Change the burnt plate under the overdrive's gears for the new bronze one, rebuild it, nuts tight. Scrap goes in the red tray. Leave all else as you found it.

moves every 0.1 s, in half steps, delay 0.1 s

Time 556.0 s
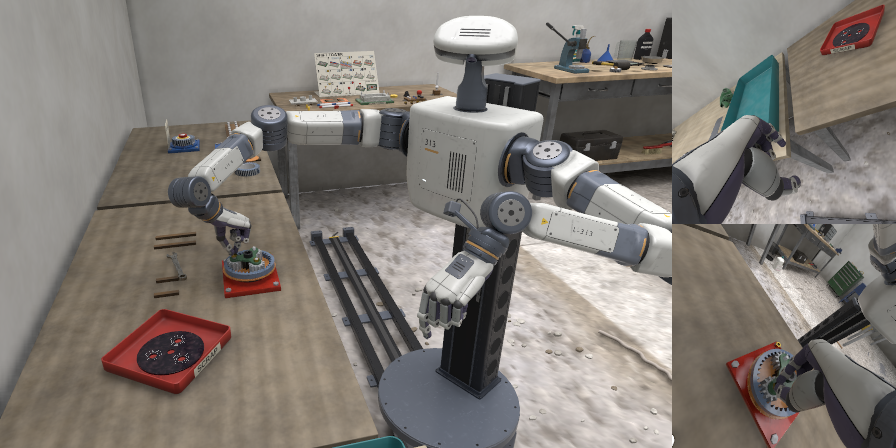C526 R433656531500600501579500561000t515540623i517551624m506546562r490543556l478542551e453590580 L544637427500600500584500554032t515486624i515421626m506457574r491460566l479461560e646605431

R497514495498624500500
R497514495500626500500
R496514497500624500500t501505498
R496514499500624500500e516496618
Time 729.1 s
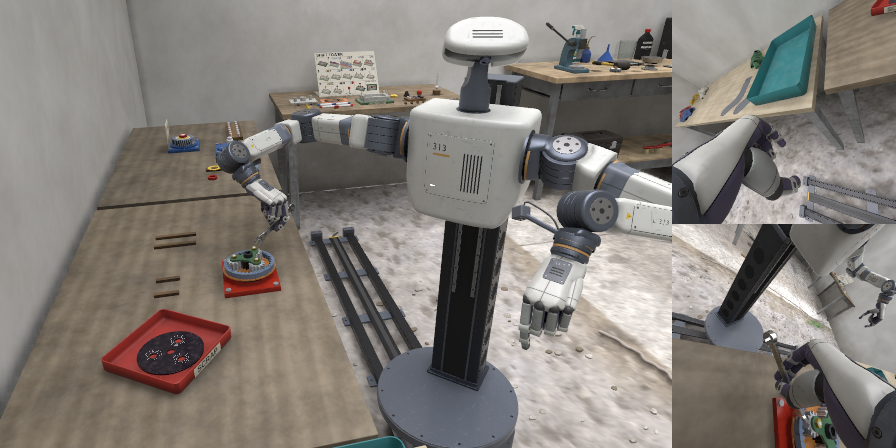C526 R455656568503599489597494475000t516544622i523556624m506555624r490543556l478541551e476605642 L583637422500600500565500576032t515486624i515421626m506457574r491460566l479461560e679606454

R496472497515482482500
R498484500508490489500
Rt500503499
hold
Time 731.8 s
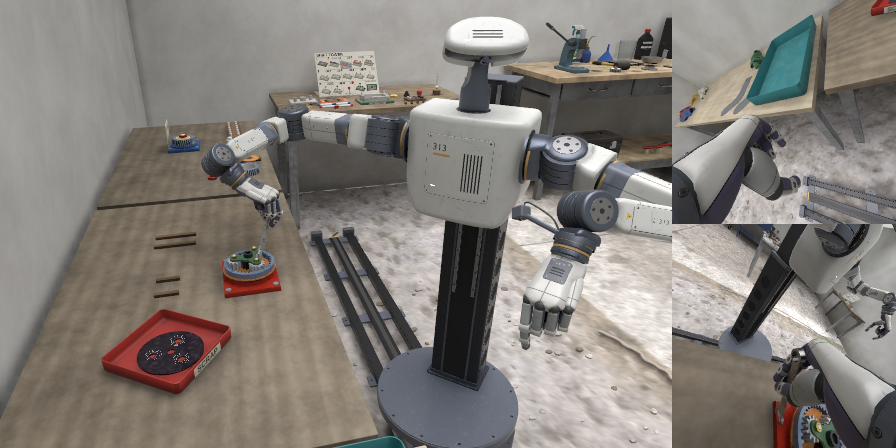C526 R452654568513599499598487485000t515543624i523553625m506552625r490541561l478540556e466600633 L583637422500600500565500576032t515486624i515421626m506457574r491460566l479461560e679606454

R500508510501502504500
R500510510
R502512511501502504500
R502516513
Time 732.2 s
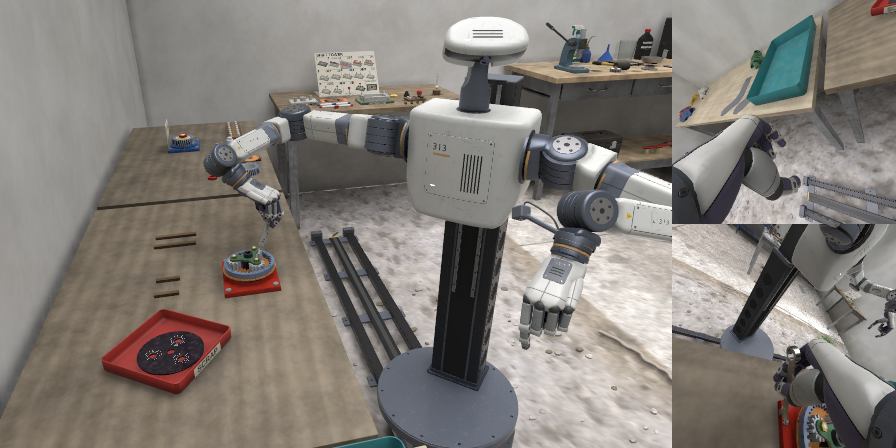C526 R452655570511599499598489484000t515543624i523553625m506552625r490541561l478540555e468601635 L583637422500600500565500576032t515486624i515421626m506457574r491460566l479461560e679606454

R502516514499504504500
R500518514
R502520513501504504500 L498500500
R500520510501504504500
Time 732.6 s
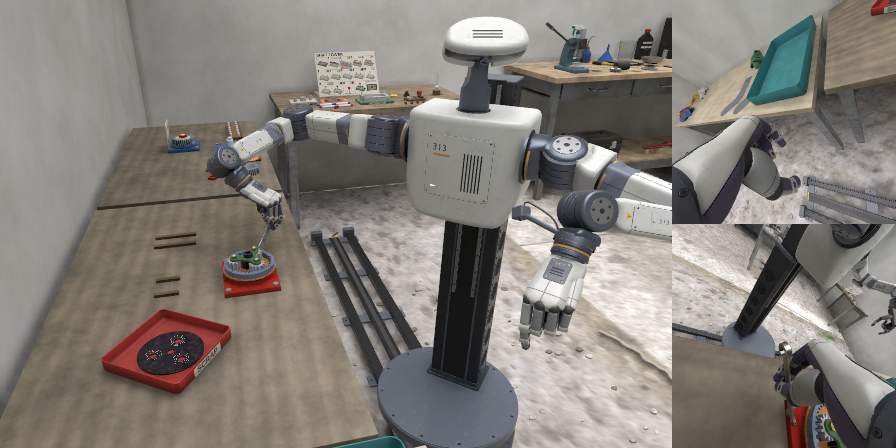C526 R452658573508600499598491482000t515543624i523553625m506552625r490541561l478540555e470601637 L583637422500600500565500576032t515486624i515421626m506457574r491460566l479461560e679606454

R500522510
R498522510499502504500
R499524508499502504500
R499524506501504504500
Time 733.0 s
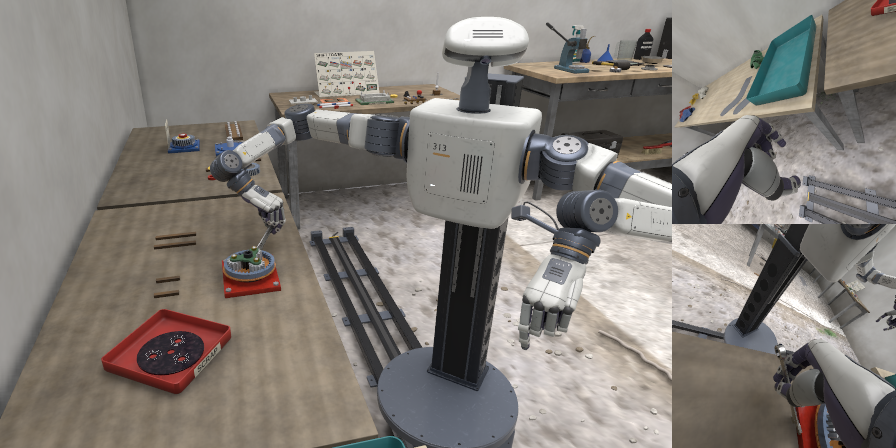C526 R452663575506600499598494480000t515543624i523553625m506552625r490541561l478540555e471601639 L582637422500600500565500576032t515486624i515421626m506457574r491460566l479461560e679606454

R499524504501504504500e504506503
R497524504e504508503
R498522502499502504500
R496520501499502504500
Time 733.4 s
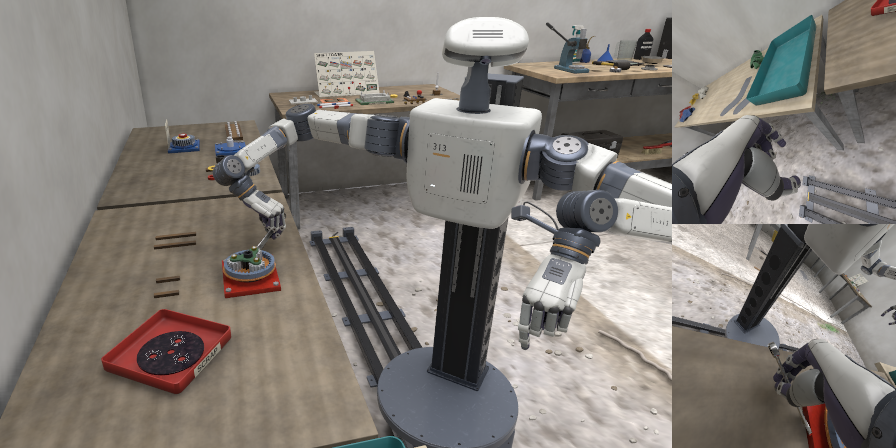C526 R452668576503600500597497478000t515543624i523553625m506552625r490541561l478540555e472602639 L582637422500600500565500576032t515486624i515421626m506457574r491460566l479461560e679606454

R498520500501502504500
R498518500
R498516498500502502500
R498512500500502502500
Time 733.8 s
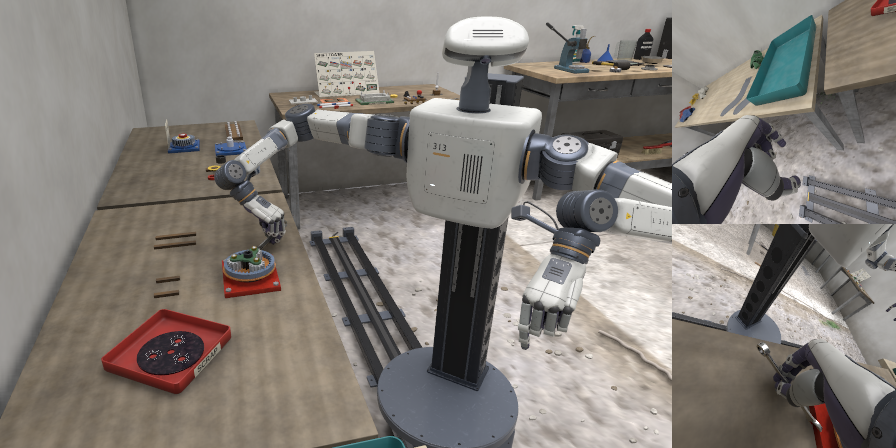C526 R451672576501600500597499477000t515543624i523553625m506552625r490541561l478540555e472602639 L582637422500600500565500576032t515486624i515421626m506457574r491460566l479461560e679606454

R498508500
hold
Rt500504499
Rm500498499r500501499
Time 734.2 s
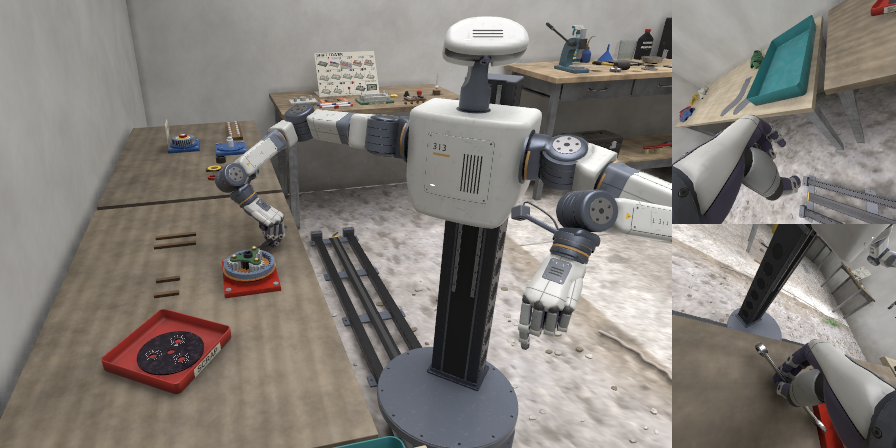C526 R451674576500600500597500476000t515543624i523553625m506552625r490541561l478540555e472602639 L582637422500600500565500576032t515486624i515421626m506457574r491460566l479461560e679606454

Rl501500499
Rt500505499i500498499
Rr500500499
hold
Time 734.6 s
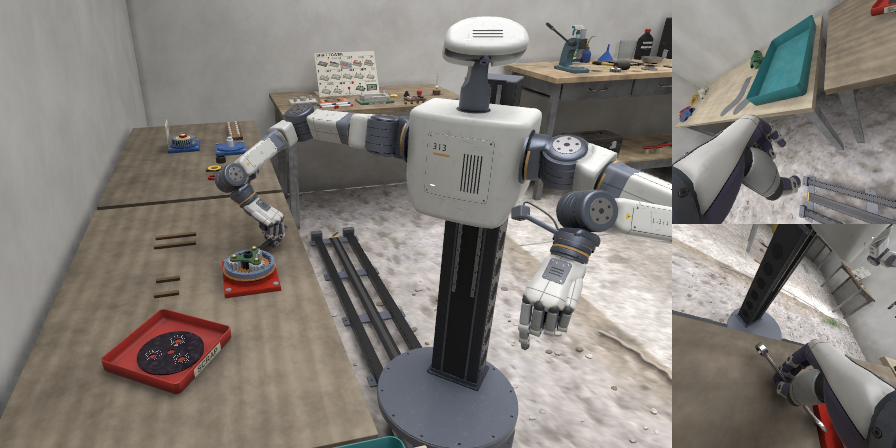C526 R451674576500600500597500476000t515543624i523553625m506552625r490542560l479540554e472602639 L582637422500600500565500576032t515486624i515421626m506457574r491460566l479461560e679606454

hold
R500500502t500505498m500497499l500500499
R497500506r500501499
R494500509
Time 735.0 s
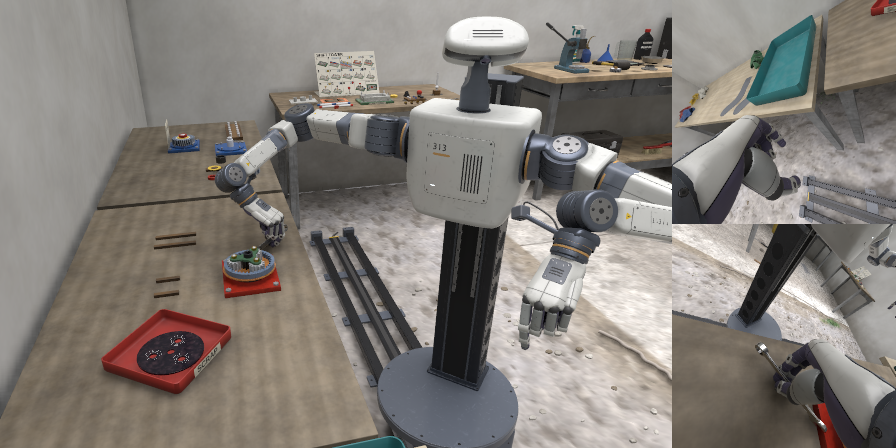C526 R451674576500600500597500476000t515543624i524553625m506552625r490541559l479540554e472602639 L582637422500600500565500576032t515486624i515421626m506457574r491460566l479461560e679606454

R490500512t500506498l500501499
R489500514i499497499r500500499
R489500516
R489500516
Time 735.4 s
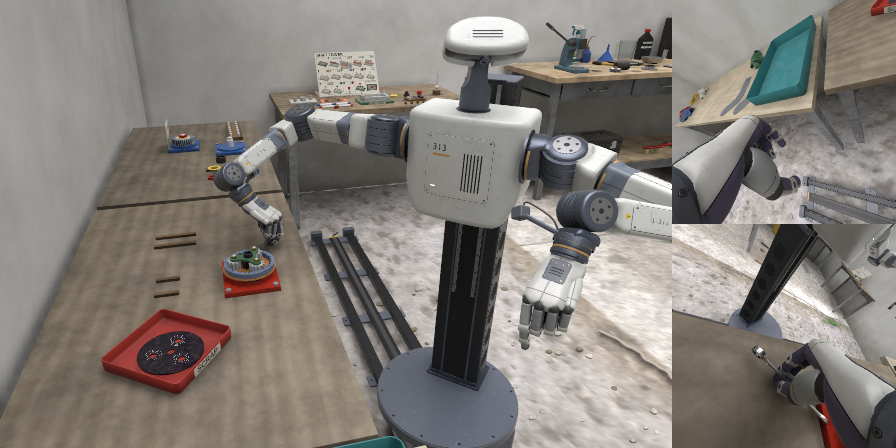C526 R449674578500600500597500476000t515544624i523553625m506552625r490542558l478541553e472602640 L582637422500600500565500576032t515486624i515421626m506457574r491460566l479461560e679606454

R489500514r500500499
R492500511t501507498m499496498l500500499
R495500507
R497500504r499501499
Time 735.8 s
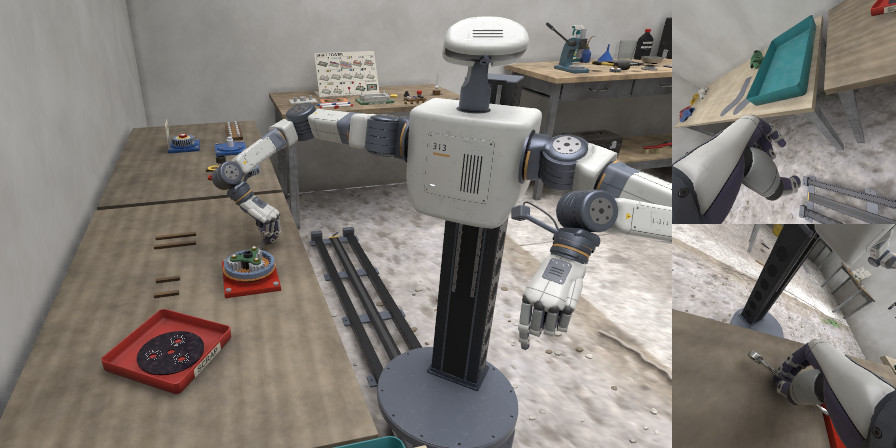C526 R447674581500600500597500476000t515544624i523553625m506552625r490542557l478541552e473601640 L582637422500600500565500576032t515486624i515421626m506457574r491460566l479461560e679606454

hold
hold
Rr500500499
Rt500499499i500503500m501503499r500499501l501500501
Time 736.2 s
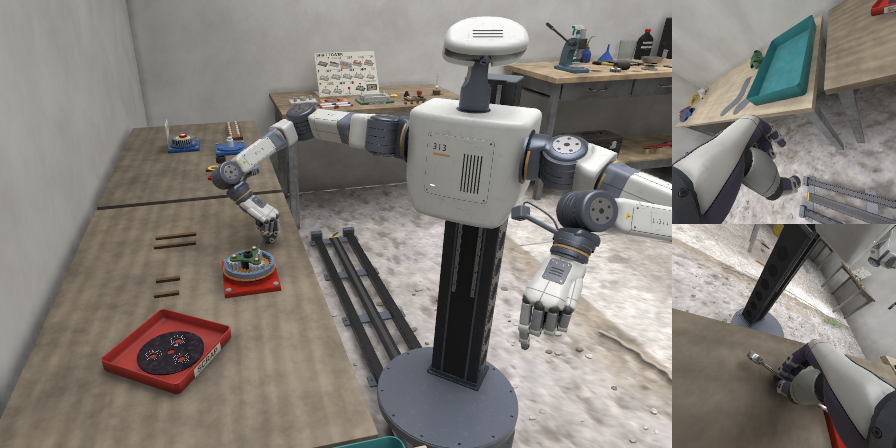C526 R447674582500600500597500476000t515544624i523553625m506551625r489543557l478541552e473601640 L582637422500600500565500576032t515486624i515421626m506457574r491460566l479461560e679606454

Rt500484501i501509500m501512500r500498506l501498503
Rt500478501i501519501m500523501r500499506l501498507
Rt500476500i500520500m500519500r500499504
Rt500484500i500515500m500514500r500500502
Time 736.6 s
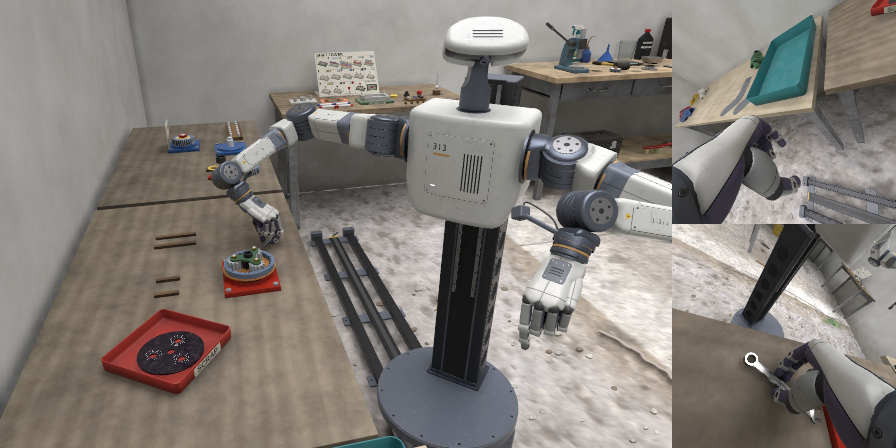C526 R447674582500600500597500476025t515528625i524567626m506568626r490541562l479539556e473601640 L582637422500600500565500576032t515486624i515421626m506457574r491460566l479461560e679606454

Rr500500502l500500502
Rt500497500r500500502
Rr500500502
hold
Rr500499501
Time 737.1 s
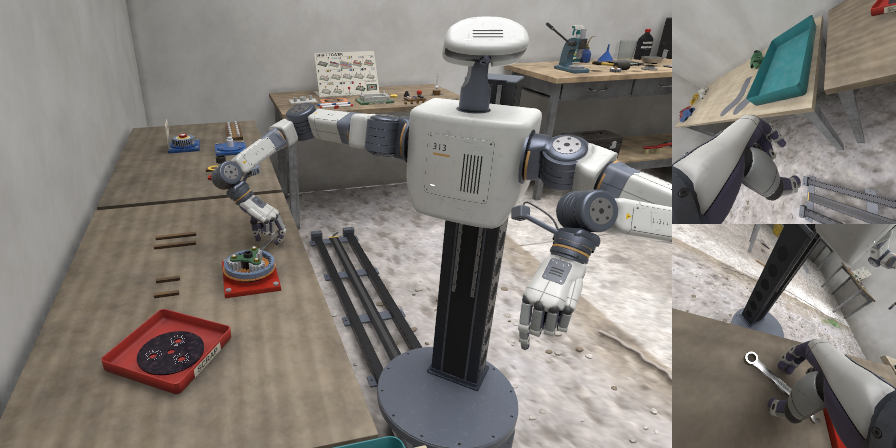C526 R447674582500600500597500476046t515516625i524577626m506577625r490540566l478539559e473601640 L582637422500600500565500576032t515486624i515421626m506457574r491460566l479461560e679606454

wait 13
R499494494500508500500
R498488486500516498500
R499486482500520498500e504506503
R497486481498518498500e504508503
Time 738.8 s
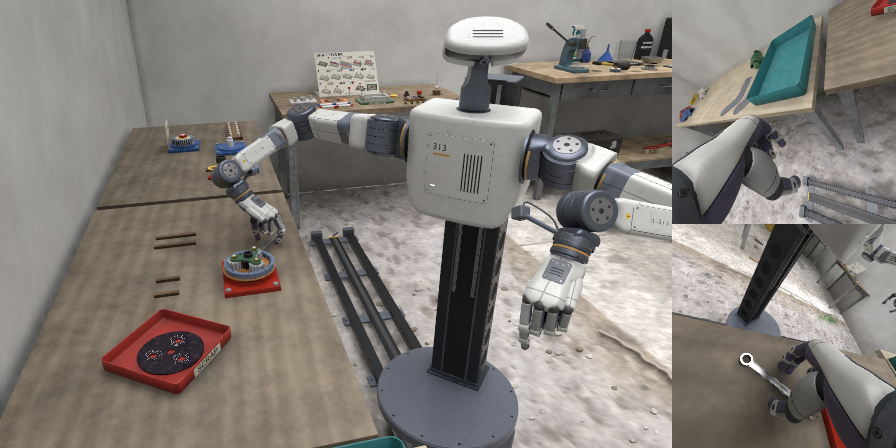C526 R447672580501600500595499469046t515516625i524577626m506577625r490540566l478539559e473601640 L582637422500600500565500576032t515486624i515421626m506457574r491460566l479461560e679606454

hold
R499496496500504500500
hold
hold
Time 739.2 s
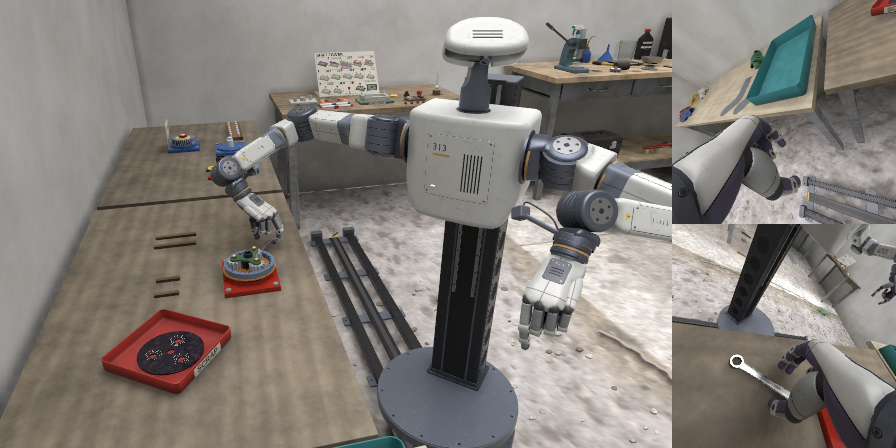C526 R446671578501600500593499463046t515516625i524577626m506577625r490540566l478539559e473602640 L582637422500600500565500576032t515486624i515421626m506457574r491460566l479461560e679606454

hold
Rt500497501i499504501m499496498
Rt500488501i497513501m499480487
Rt500479500i494522500m499472471
Rt500477498i494521498m500473458
Rt500483498i494514497m501487465
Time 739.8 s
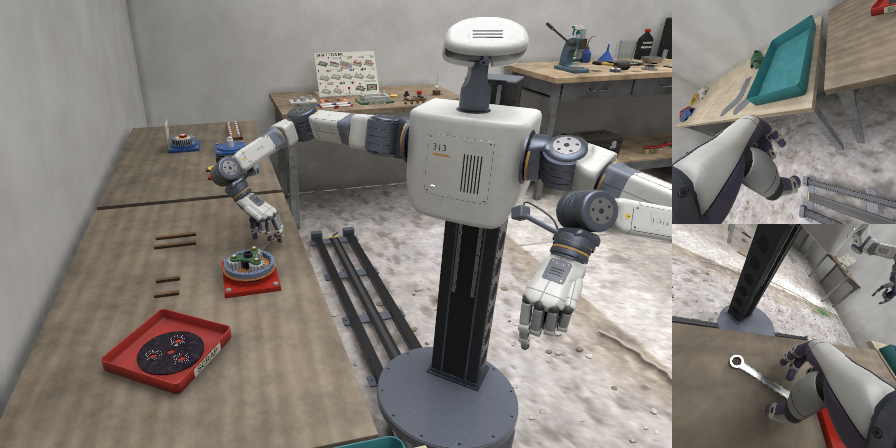C526 R446671578501600500593499464054t515505626i521591627m505557611r490540566l478539559e473602640 L582637422500600500565500576032t515486624i515421626m506457574r491460566l479461560e679606454

Rt500491498m501496480
Rm500500492
hold
Rt500505501i500495501
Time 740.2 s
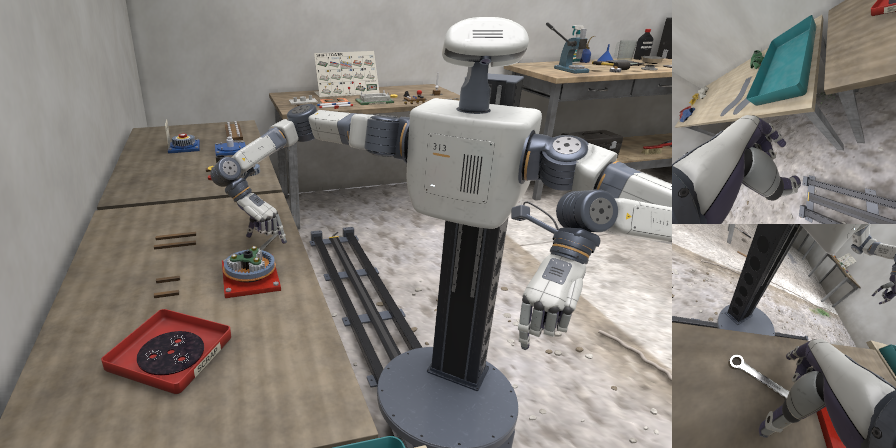C526 R446671578501600500593499464071t515488623i515604624m506544575r490540566l478539559e473602640 L582637422500600500565500576032t515486624i515421626m506457574r491460566l479461560e679606454

Rt500511501i500488501
Rt500514501i500488501
Rt500512498i500492499
Rt500511492i500491489
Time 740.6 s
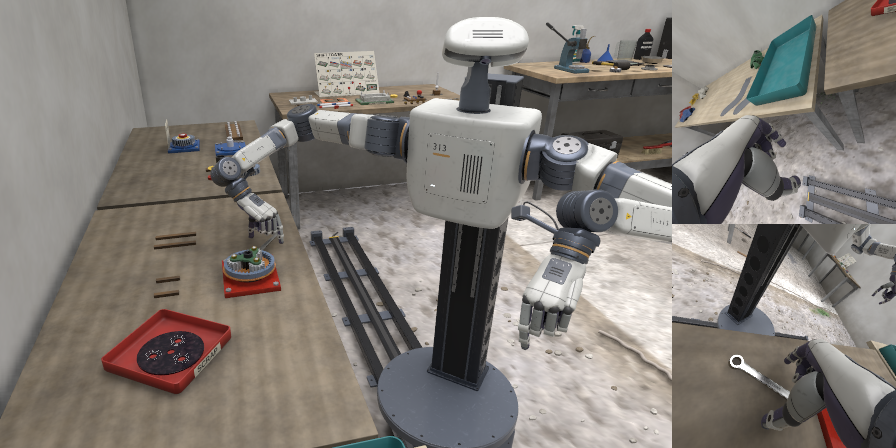C526 R446671578501600500593499464055t515498624i515592626m506544574r490540566l478539559e473602640 L582637422500600500565500576032t515486624i515421626m506457574r491460566l479461560e679606454

Rt500513484i500489484
Rt501510485i501490484
Rt501511490i501491492
Rt501510496i501490497
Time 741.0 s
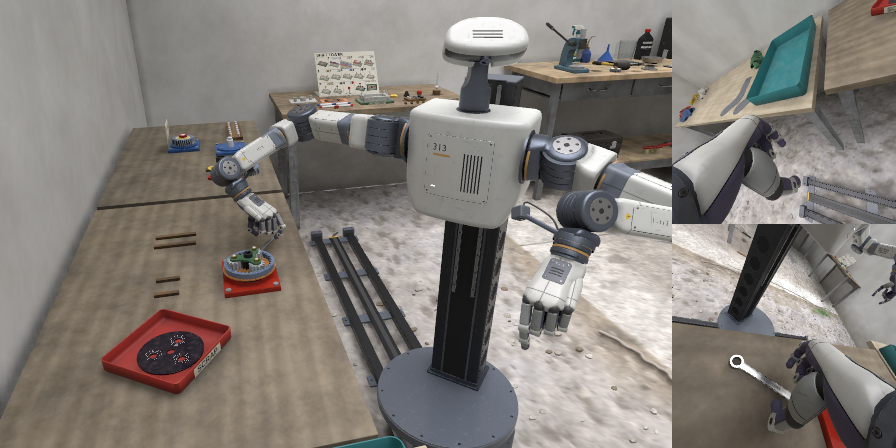C526 R446671578501600500593499464032t516515611i516579611m506544574r490540566l478539559e473602640 L582637422500600500565500576032t515486624i515421626m506457574r491460566l479461560e679606454

Rt501506498i501493499
Rt500502499i501494499
hold
Ri500497500
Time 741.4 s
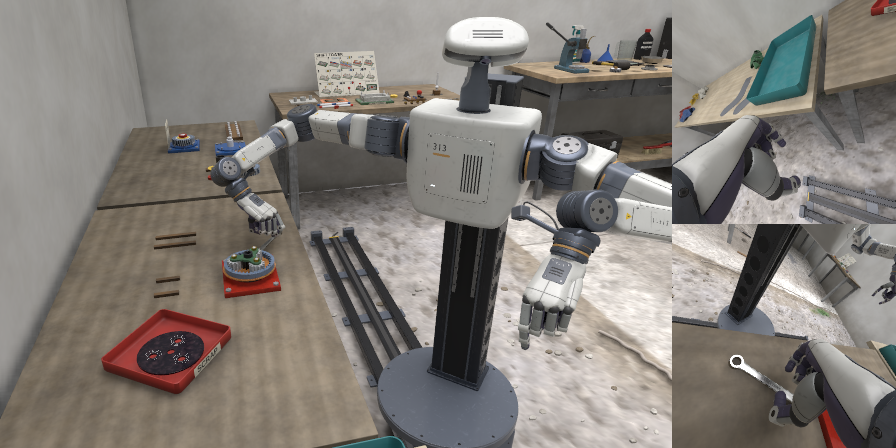C526 R446671578501600500593499464019t517523606i517569608m506544574r490540566l478539559e473602640 L582637422500600500565500576032t515486624i515421626m506457574r491460566l479461560e679606454

Rt500503500
hold
Rt501504500
Rt500501500i500497499
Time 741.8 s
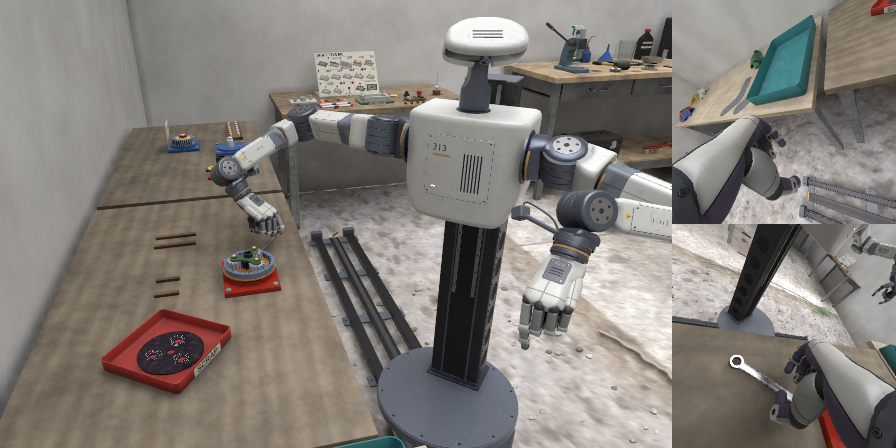C526 R446671578501600500593499464015t517525606i517567608m506544574r490540566l478539559e473602640 L582637422500600500565500576032t515486624i515421626m506457574r491460566l479461560e679606454

Rt500501500i500499500
Ri500498499
Ri500501500
R500502500
hold
R500502500
R500502500
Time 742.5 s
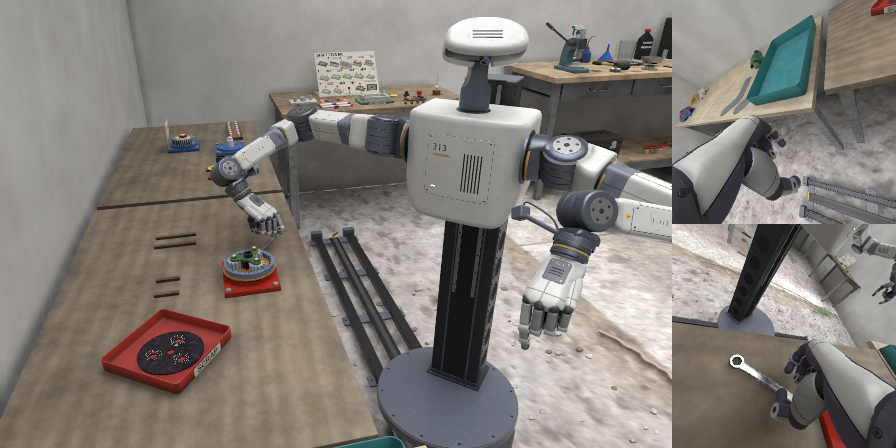C526 R446671578501600500593499464013t517527606i518567607m506544574r490540566l478539559e473602640 L582637422500600500565500576032t515486624i515421626m506457574r491460566l479461560e679606454

R500504500
hold
R500504500
hold
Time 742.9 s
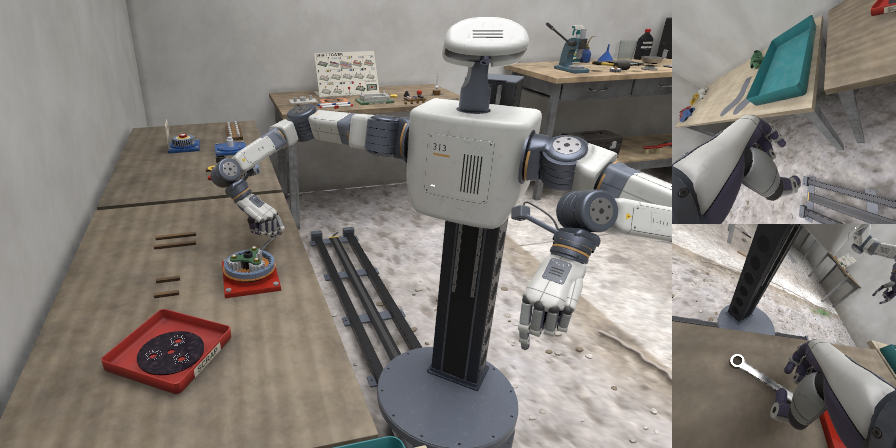C526 R446672578501600500593499464013t517527606i518567607m506544574r490540566l478539559e473602640 L582637422500600500565500576032t515486624i515421626m506457574r491460566l479461560e679606454

R500504500
hold
R500504500
hold
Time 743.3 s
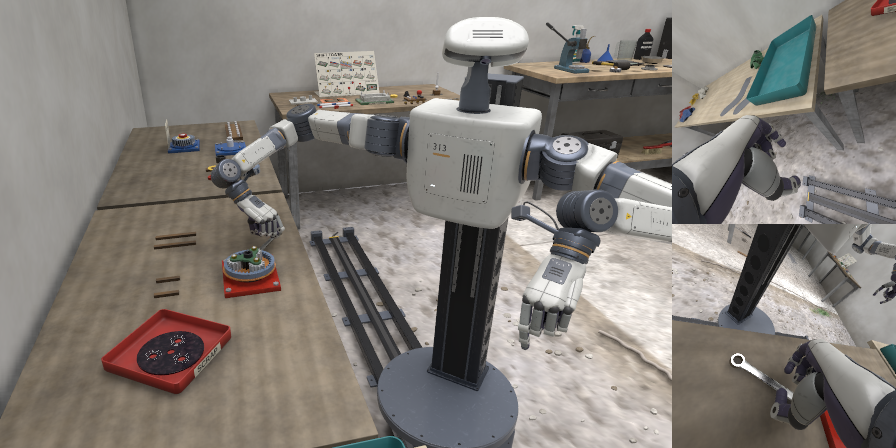C526 R446672578501600500593499464013t517527606i518567607m506544574r490540566l478539559e473602640 L582637422500600500565500576032t515486624i515421626m506457574r491460566l479461560e679606454

R500504500
hold
R500504500
hold
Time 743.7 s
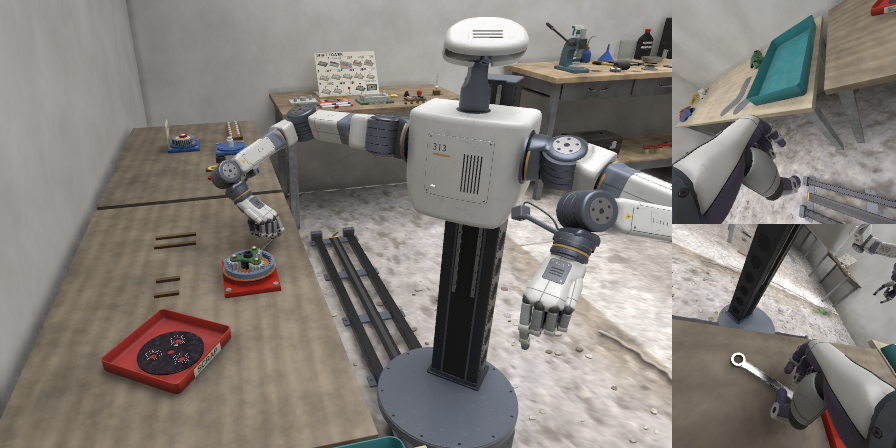C526 R446673578501600500593499464013t517527606i518567607m506544574r490540566l478539559e473602640 L582637422500600500565500576032t515486624i515421626m506457574r491460566l479461560e679606454

hold
R502502500
hold
hold
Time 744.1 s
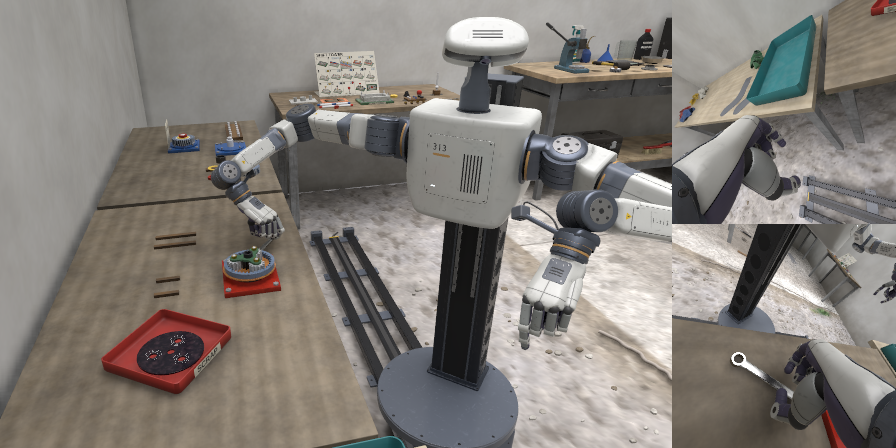C526 R446673578501600500593499463013t517527606i518567607m506544574r490540566l478539559e473602640 L582637422500600500565500576032t515486624i515421626m506457574r491460566l479461560e679606454

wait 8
R498508500
R498516500
R500520500
R500520498
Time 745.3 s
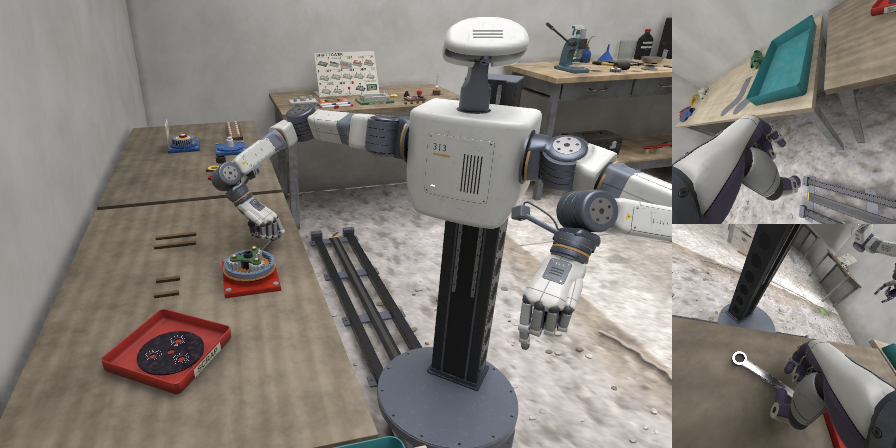C526 R446675578501600500593499464013t517527606i518567607m506544574r490540566l478539559e472602640 L582637422500600500565500576032t515486624i515421626m506457574r491460566l479461560e679606454

R500518500
R500516500
hold
hold
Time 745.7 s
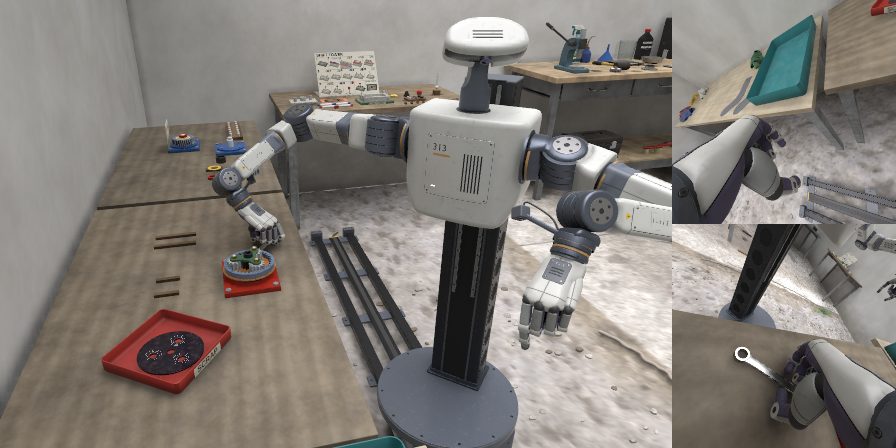C526 R446679578501600500593499463013t517527606i518567607m506544574r490540566l478539559e471602639 L582637422500600500565500576032t515486624i515421626m506457574r491460566l479461560e679606454

Rt501500500
hold
Ri500500501
Rt500501501
hold
Rt500505500i500495500
L500500500
R500504500i500495500
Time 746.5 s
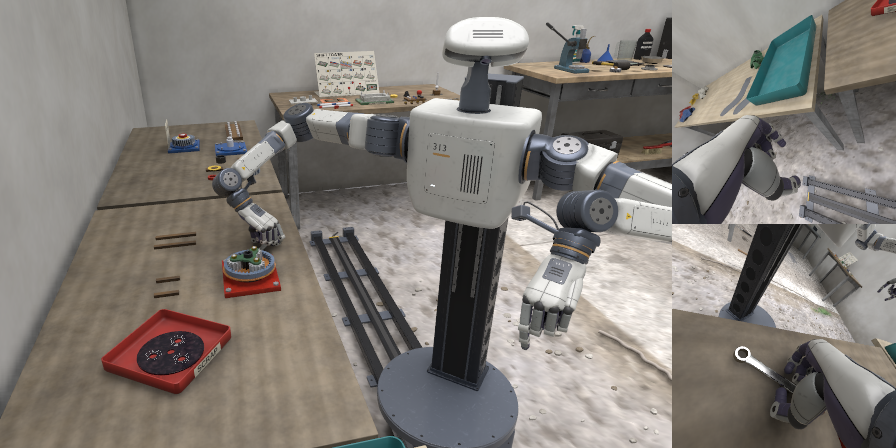C526 R446679578501600500593499464011t517528607i518566608m506544574r490540566l478539559e471601639 L582637422500600500565500576032t515486624i515421626m506457574r491460566l479461560e679606454

Rt500502500i501495500
R498504500
Rt500502500i501495500
Rt500503500i500496500
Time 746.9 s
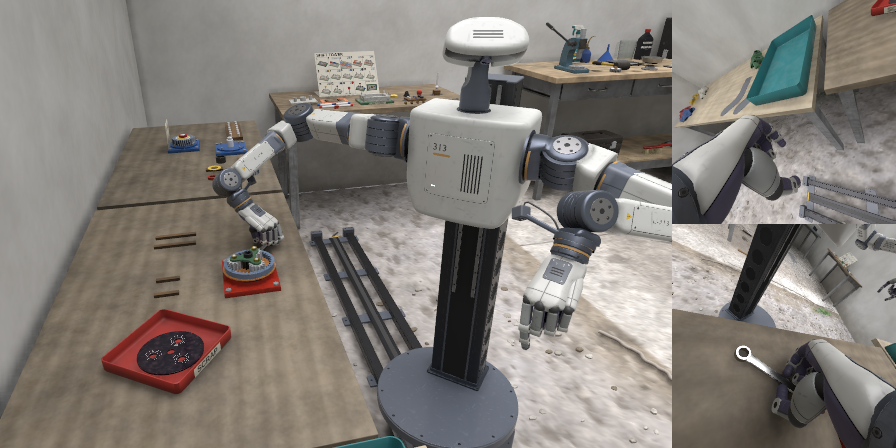C526 R447679578501600500593499463004t518532606i519560607m506544574r490540566l478539559e471601638 L583637422500600500565500576032t515486624i515421626m506457574r491460566l479461560e679606454

Rt500499500i499500500
Rt500501499i500499499m500500499r500500499l501500499
Rt500502498i500498498m500500497r500500497l501500497
Rt500503499i500496499
R500504500m500500497r500500497l501500497
Rm500500497r500500497l500500498
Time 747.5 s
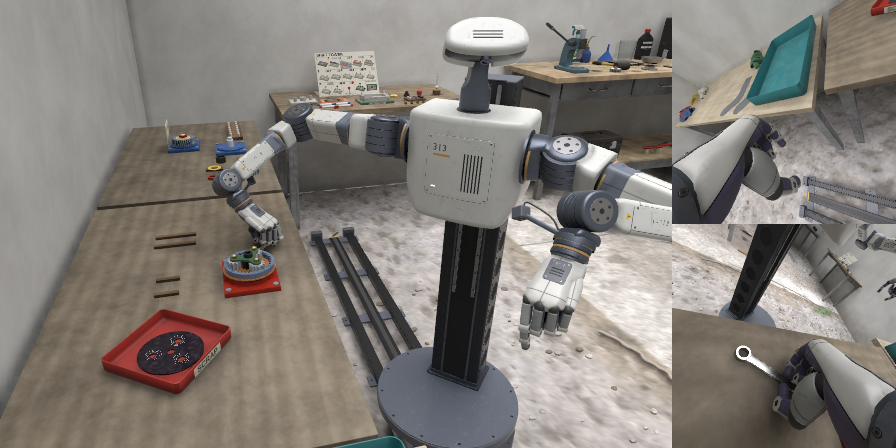C526 R446679578501600500593499463002t518534605i518558607m506544572r490540563l479539557e471601638 L583637422500600500565500576032t515486624i515421626m506457574r491460566l479461560e679606454

Rm500500497l500500498
Rm500500497r500500497l500501498
hold
Rm500500497r500501498l500501498
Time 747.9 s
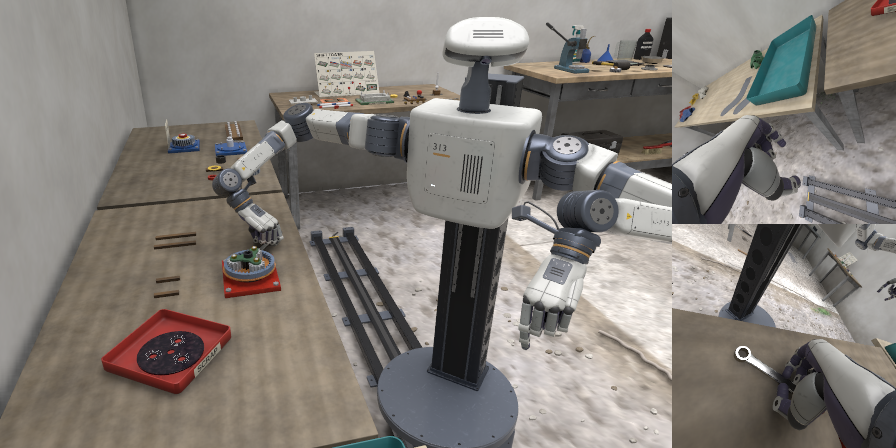C526 R447679578501600500593499463002t518534606i518558607m506544568r490540560l479540554e471601638 L583637422500600500565500576032t515486624i515421626m506457574r491460566l479461560e679606454

hold
hold
R500496500m500501499r500501499l500501499
R500490502
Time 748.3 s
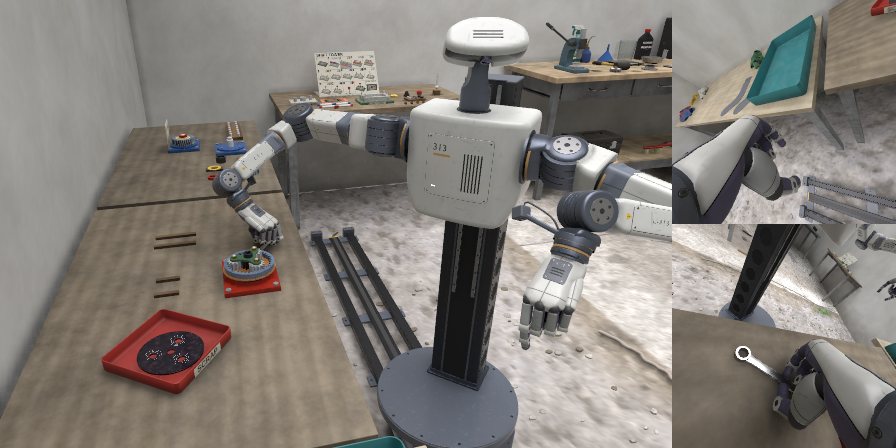C526 R446679578501600500593499463002t518534606i518558607m506544565r490541558l478541553e471601638 L583637422500600500565500576032t515486624i515421626m506457574r491460566l479461560e679606454

R498480502t501503499i501496499r500502499
R494470501
R489460502500498500500 L500500500
R485454504500490500500t500504498i501496498
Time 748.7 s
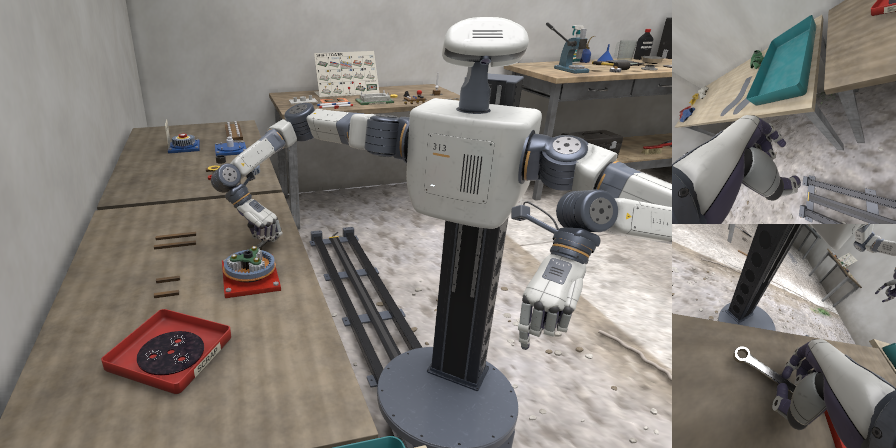C526 R446674578501600500593499464002t518534606i519557608m506545564r490543557l478541552e472601639 L582637422500600500565500576032t515486624i515421626m506457574r491460566l479461560e679606454

R475464502500472500500
R466480498500454500500
R460492497500444500500
R458498495500442502500
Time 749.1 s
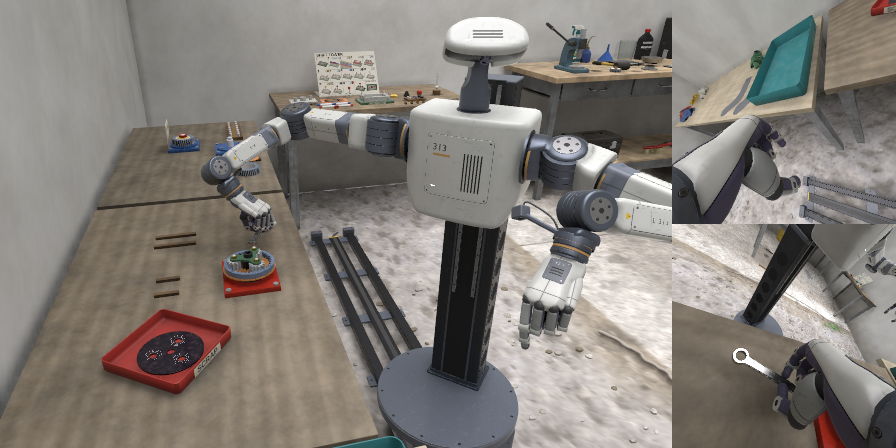C526 R440668579501600500599499485002t518534606i519557608m506545564r490543557l478541552e468600636 L582637422500600500565500576032t515486624i515421626m506457574r491460566l479461560e679606454

R460500497502440502500
R462500498502440500500
R462498498502440500500
R460500495500442502500
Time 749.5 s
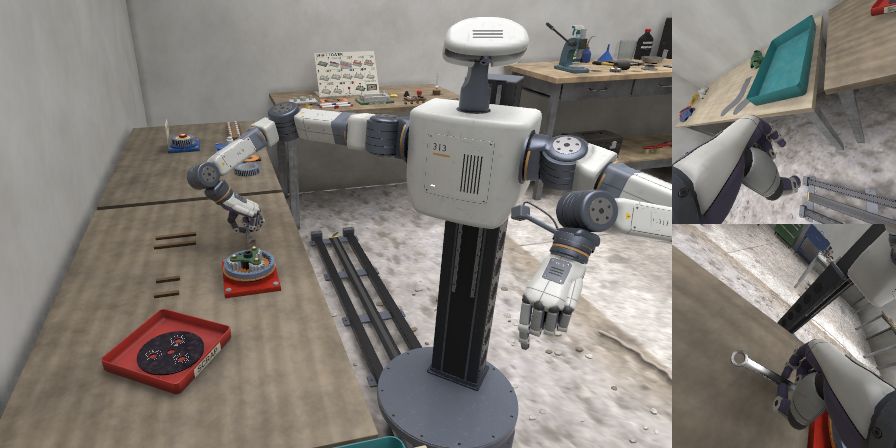C526 R432668578501600500597499526002t518534606i519556607m506545564r490543557l478541552e460597626 L582637422500600500565500576032t515486624i515421626m506457574r491460566l479461560e679606454

R461500493500442502500
R461500491500442500500
R459498489500440500500
R460500487500440500500
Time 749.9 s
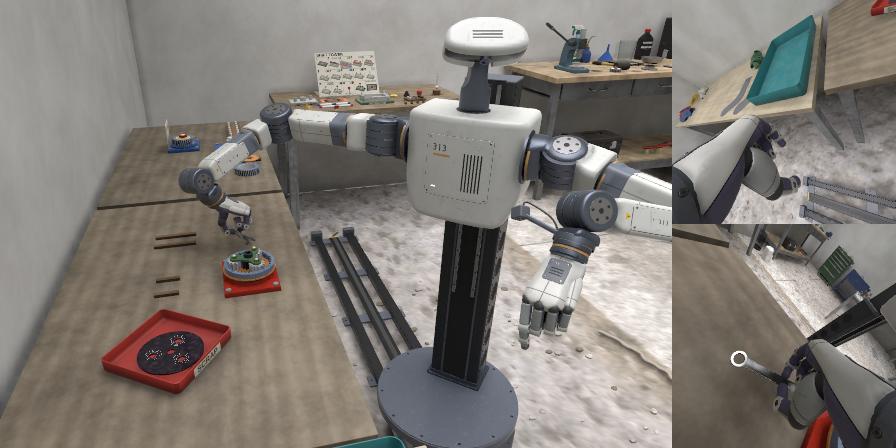C526 R424668577500600500579500562002t518534606i519556607m506545564r490543557l478541552e455597618 L582637422500600500565500576032t515486624i515421626m506457574r491460566l479461560e679606454

R460500483500440502500
R461500481500442502500
R461498479500440502500e488494476
R461498477502440500500e488492476
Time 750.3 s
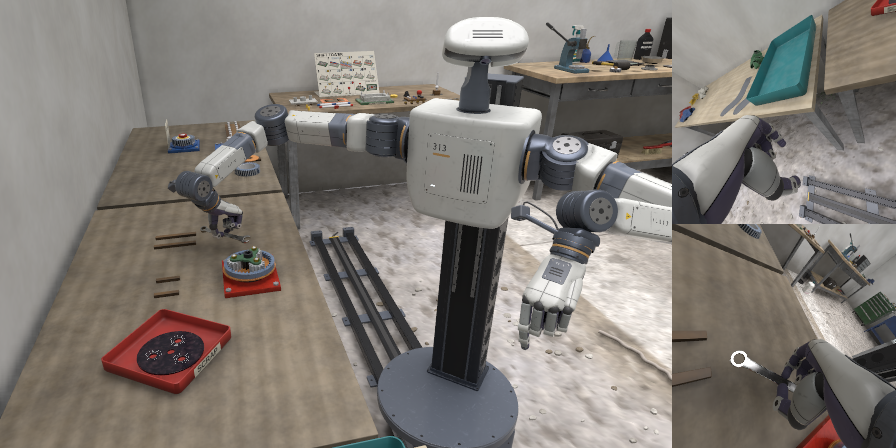C526 R416668573500600499548500588002t518534606i519556607m506545564r490543557l478541552e452596612 L582637422500600500565500576032t515486624i515421626m506457574r491460566l479461560e679606454

R460500475502440500500e490494478
R460500471500442500500e491496482
R461500469500442502500e494496487
R461498467500442502500e494496489
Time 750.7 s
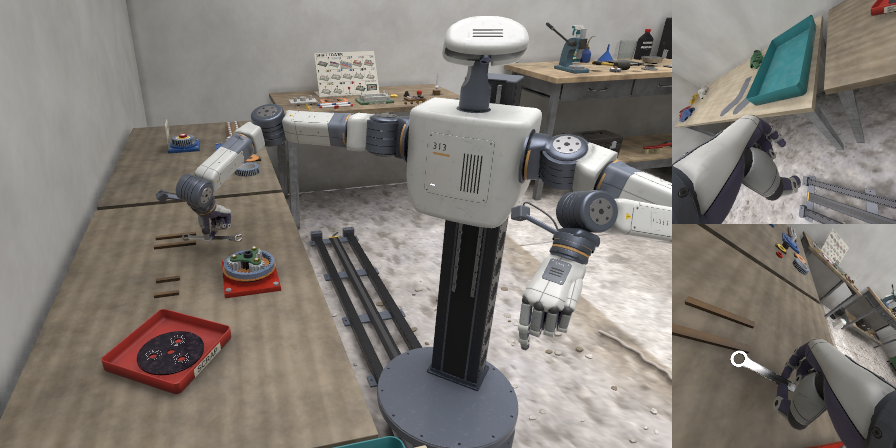C526 R408668568500600500509500600002t517534606i519556607m506545564r490543557l478541552e450595607 L582637422500600500565500576032t515486624i515421626m506457574r491460566l479461560e679606454

R461500465500440500500e496498489
R464500463500440500500e495498491
R466500460500442500500e499498492
R467498458500442502500e501498494
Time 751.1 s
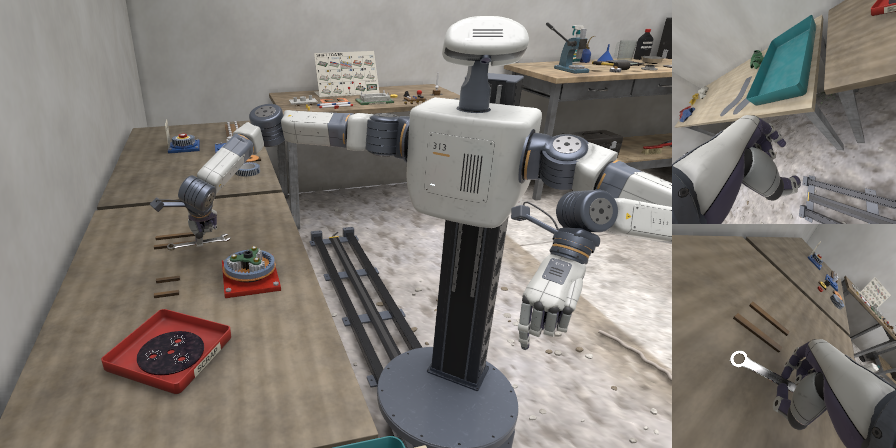C526 R401668561500600500468500595002t518534606i519556607m506545564r490543557l478541552e450595604 L582637422500600500565500576032t515486624i515421626m506457574r491460566l479461560e679606454

R469498456500440502500e501498496
R473498455500440502500e502498498
R476500451500440500500e502496498
R478500450500440500500
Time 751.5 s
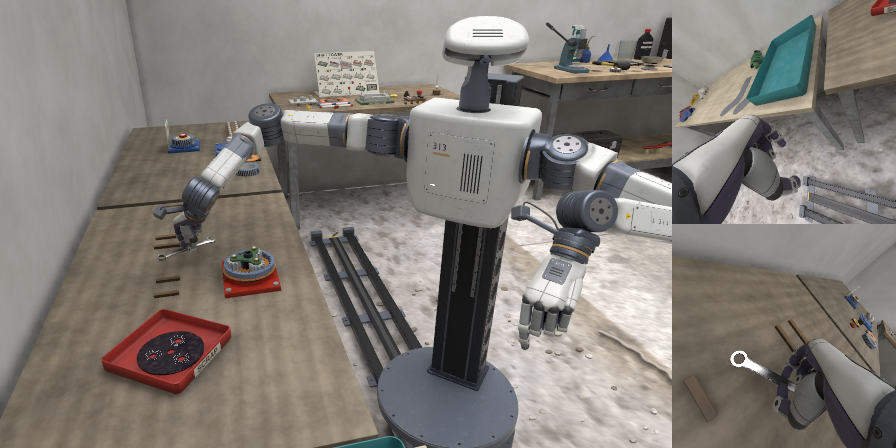C526 R395668553500600500433500575002t517534606i519556607m506545564r490543557l478541552e449594603 L582637422500600500565500576032t515486624i515421626m506457574r491460566l479461560e679606454

R483500446500442500500t502505497i500497499
R487500445500442502500
R490498441500442502500
R492498438500442502500
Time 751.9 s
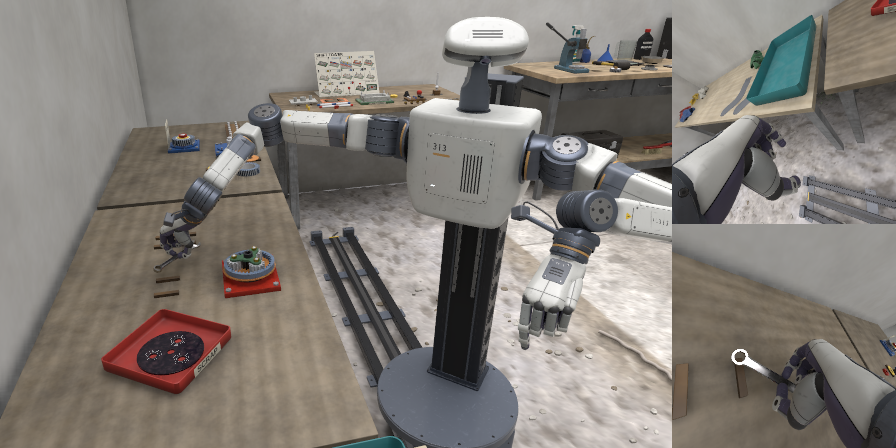C526 R391668542499600501409499542002t518534606i519556607m506545564r490543557l478541552e449594603 L582637422500600500565500576032t515486624i515421626m506457574r491460566l479461560e679606454

R495498436500442500500
R497500437500442500500
R497500437500442502500
R496504440500444502500
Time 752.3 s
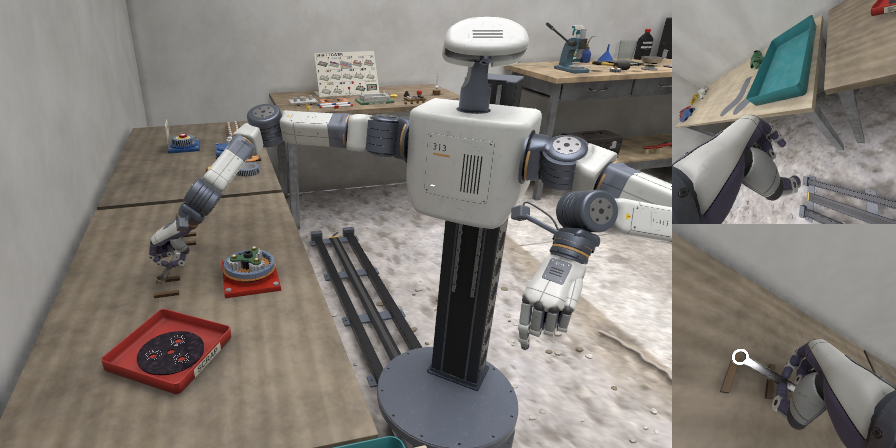C526 R390668529499600501400499503002t519534606i519556608m506545564r490543557l478541552e449594601 L582637422500600500565500576032t515486624i515421626m506457574r491460566l479461560e679606454

R498518455500458500500
R498532473500476500500
R500536490500490500500e498502486
R500526498e497500491
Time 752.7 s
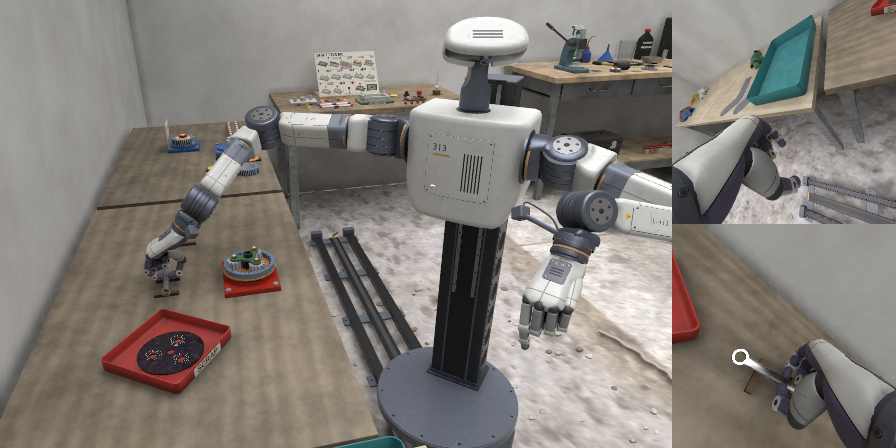C526 R390672521498600501403499478002t519534606i519556608m506545564r490543557l478541552e448594598 L582637422500600500565500576032t515486624i515421626m506457574r491460566l479461560e679606454

R500512500e498500498
hold
hold
Rt500505498
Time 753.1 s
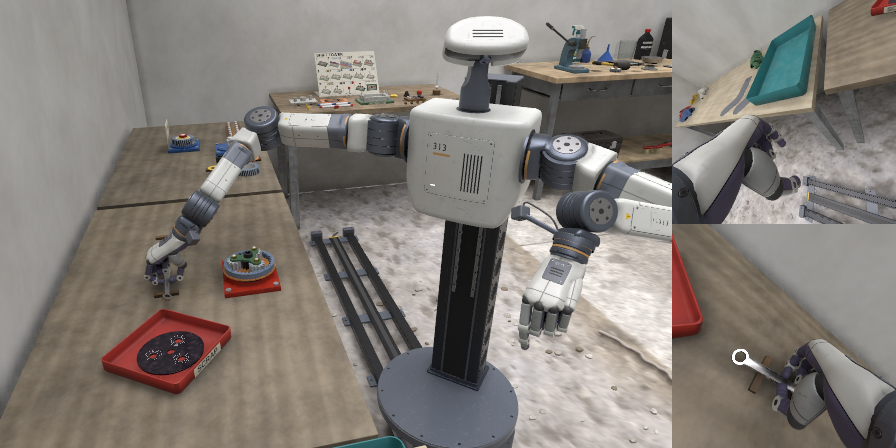C526 R390675521498600501403499477002t519534606i519556608m506545564r490543557l478541552e447595596 L582637422500600500565500576032t515486624i515421626m506457574r491460566l479461560e679606454

hold
hold
hold
R500504500
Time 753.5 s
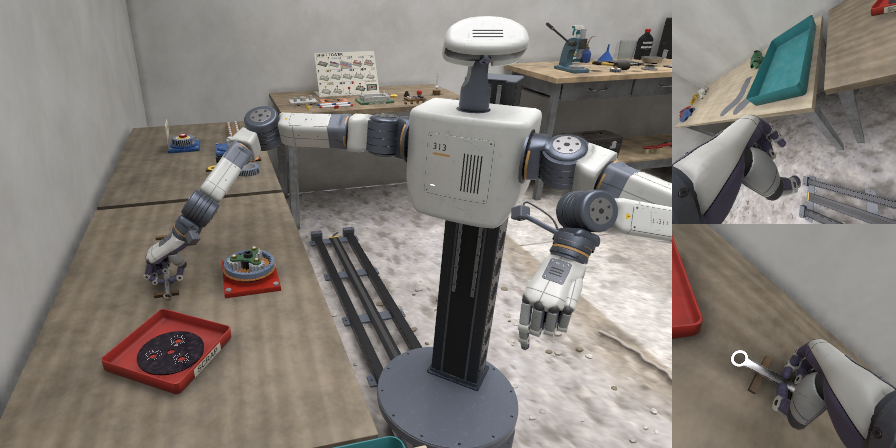C526 R390675521498600501403498477002t518534607i519556608m506545564r490543557l478541552e447595596 L582637422500600500565500576032t515486624i515421626m506457574r491460566l479461560e679606454

R500508500
R500512498
R500510498
hold
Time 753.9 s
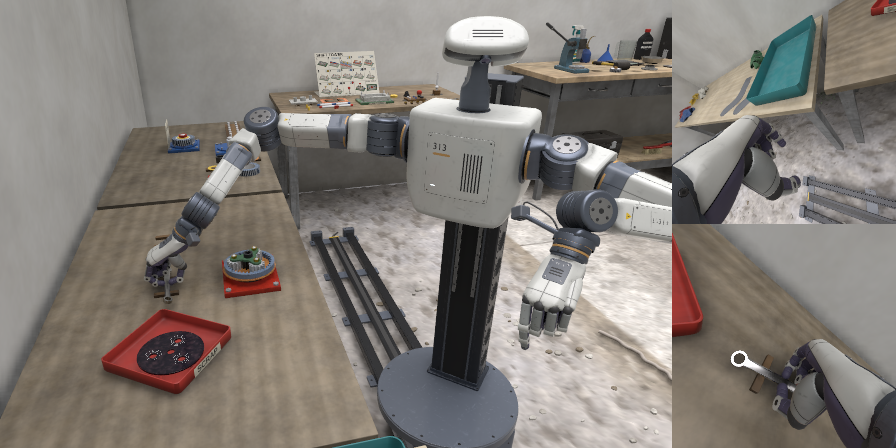C526 R390676521498600501403498477001t518534607i519556607m506545564r490543557l478541552e447595596 L582637422500600500565500576032t515486624i515421626m506457574r491460566l479461560e679606454

hold
R500506500
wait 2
R500500500
hold
